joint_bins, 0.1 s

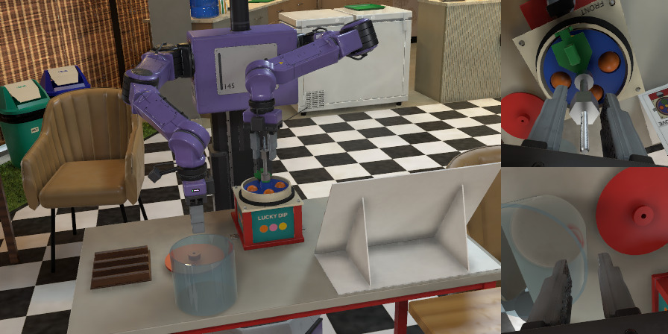R joints 89 23 76 46 -52 -94 -39, 664 -239 158, 0 0 -100, -100 1 0, 30. L joints 106 13 74 92 -47 -93 70, 462 -27 240, 1 0 -100, 55 83 1, 36. Torso joints 785. Base. Camera 1896 -327 770, -92 17 -36, 20 98 -5

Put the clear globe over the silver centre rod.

128 128 128 128 128 128 128 81 135 125 120 128 133 136 162 98 128 128 128 128
